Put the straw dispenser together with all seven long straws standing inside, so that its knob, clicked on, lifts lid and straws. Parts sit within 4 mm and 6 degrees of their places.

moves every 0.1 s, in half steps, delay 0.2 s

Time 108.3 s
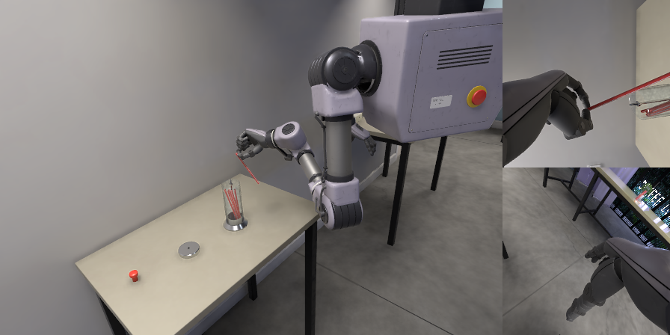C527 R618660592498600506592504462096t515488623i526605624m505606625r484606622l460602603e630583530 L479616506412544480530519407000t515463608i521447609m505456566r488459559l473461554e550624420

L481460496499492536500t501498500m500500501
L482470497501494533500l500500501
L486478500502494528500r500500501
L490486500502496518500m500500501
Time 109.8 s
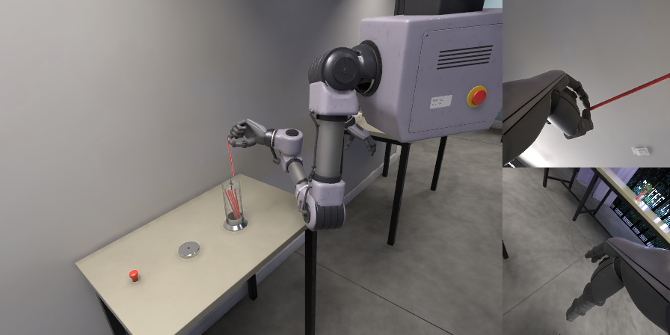C527 R618660592498600506592504462096t515488623i526605624m505606625r484606622l460602603e630583530 L473603504404506471529528409000t515463609i521447609m505456568r488459560l473461555e539624419

L503574500493500503500
L500586500497500500500
L498594499
L500594500
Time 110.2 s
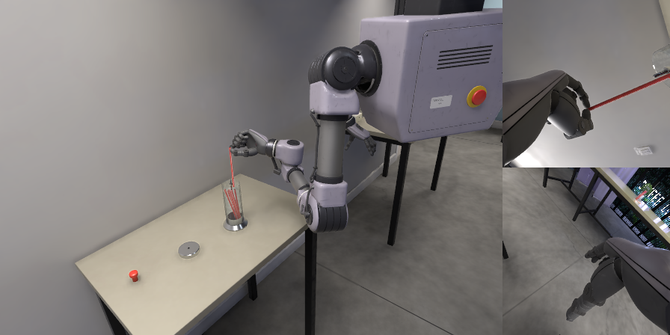C527 R618660592498600506592504462096t515488623i526605624m505606625r484606622l460602603e630583530 L474614504404501472528520406000t515463609i521447609m505456568r488459560l473461555e540623416

L500588500
L500576500t500497498
L500562500t500497499
L499544502t500499500i500501500
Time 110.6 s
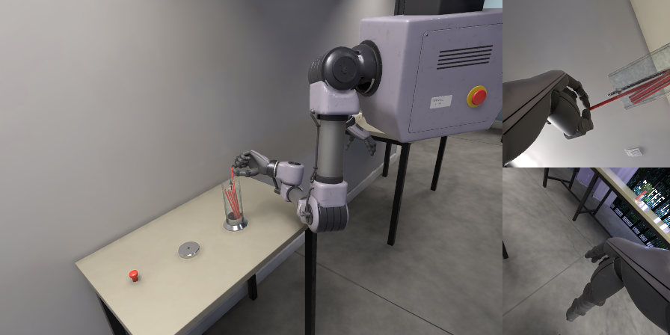C527 R618660592498600506592504462096t515488623i526605624m505606625r484606622l460602603e630583530 L474634504404500472528520406000t516463609i521447609m505456568r488459560l473461555e540623417

L499526502t500501500i500499500
L500512500
Lt500502500i500498500
Lt500504500i500495500m500500502r500501502l500501502
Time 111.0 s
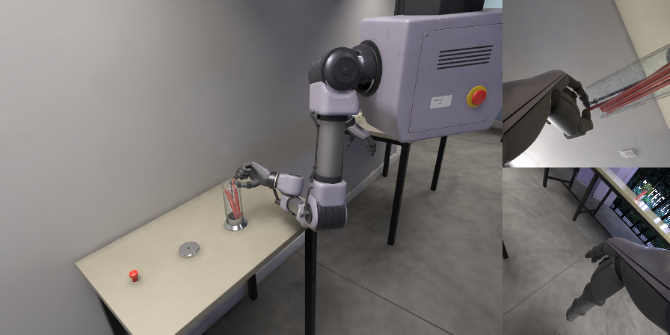C527 R618660592498600506592504462096t515488623i526605624m505606625r484606622l460602603e630583530 L474644504404501472528520406000t515463609i521447610m505456568r488459560l473461555e540624419

Lt500504500i500494500m500500504r500501504l500501503
Lm500500505r500501504l500501504
Lm500500504r500500503
Lr500500502l500500502
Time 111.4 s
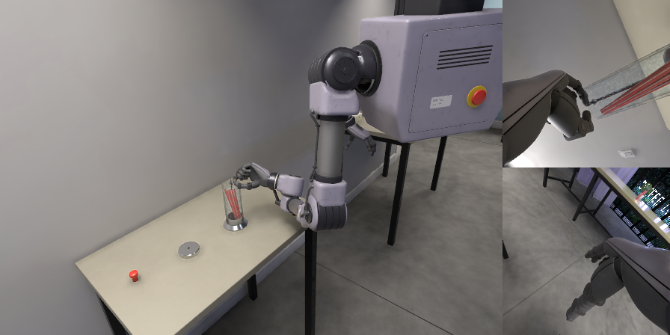C527 R618660592498600506592504462096t515488623i526605624m505606625r484606622l460602603e630583530 L474644504404501472528520406002t515466609i522442609m505457569r489460562l473462556e540624419

hold
Lt500501500i500499500m500500501r500500501
L498492499t500504500i500495500
L498484499501500498500t500508500i501492500
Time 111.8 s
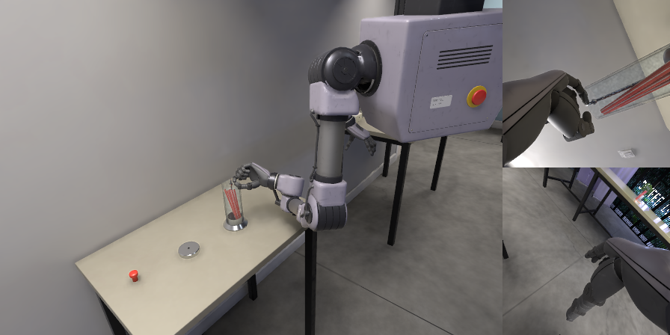C527 R618660592498600506592504462096t515488623i526605624m505606625r484606622l460602603e630583530 L474644504404501472528520406005t515468609i522440609m505457573r489460565l473462559e540624419

L497474498505498496500t500510500i501490500
L495470497510494492500t500511501i501489500
L489474495515490486500t500511502i501489502
L484482491521488481500t500511506i501489506
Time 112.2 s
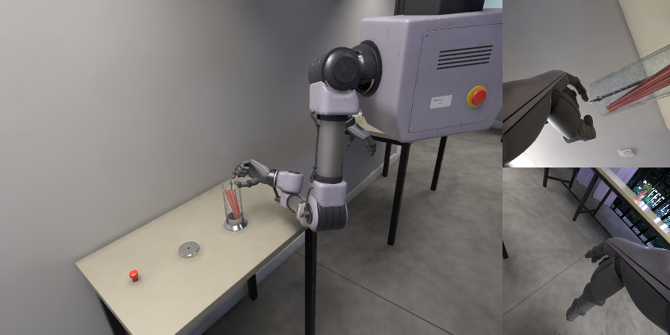C527 R618660592498600506592504462096t515488623i526605624m505606625r484606622l460602603e630583530 L473640503404504471529521407017t515476609i523431609m505457574r489460566l473462559e540623418

L482490487525488478500t500512510i500492509
L479496481526486477500t500512512i501489513
L478502479524486476500t500510509i501490510
L476506478524486476500t500510505i501490506
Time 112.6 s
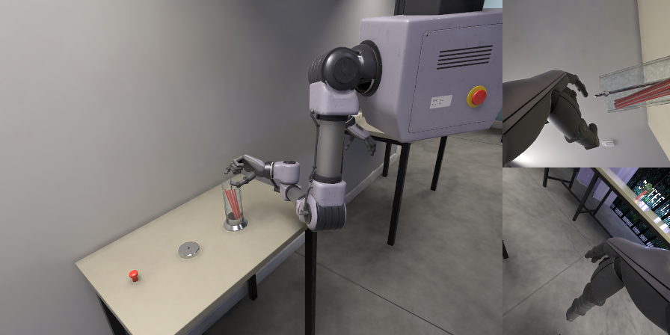C527 R618660592498600506592504462096t515488623i526605624m505606625r484606622l460602603e630583530 L470638501409523465541530414038t515490617i524418617m505457574r489460566l473462559e540623418

L476508478526488477500t500509503i501489502
L474510477526488477500t500510501i501489500
L471514475526488474500t501509499i501490499
L470516474526490474500t501507498
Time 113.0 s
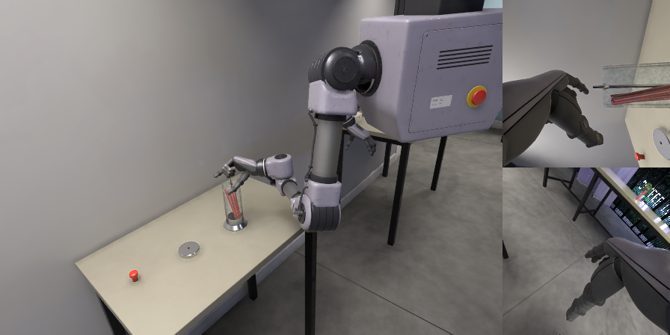C527 R618660592498600506592504462096t515488623i526605624m505606625r484606622l460602603e630583530 L465640496419546463555537425059t515504625i525402626m505457574r489460566l473462559e536623417

L469520471524490473500
L468522473522490472500t500503499
L468526473522490472500
L465530473522490472500
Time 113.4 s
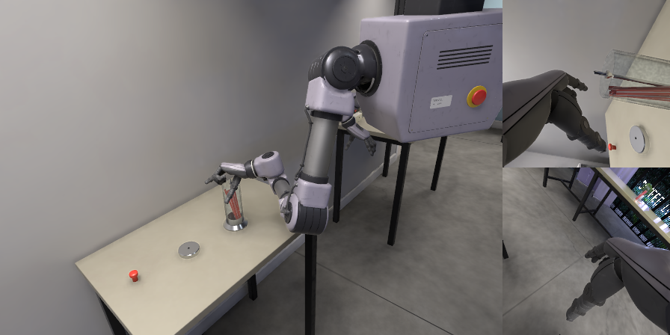C527 R618660592498600506592504462096t515488623i526605624m505606625r484606622l460602603e630583530 L459645490433567468568537437071t516512623i526395625m505457574r489460566l473462559e527620412

L463536469521488471500
L462538471519488469500
L460544470517488468500
L457550467516488467500
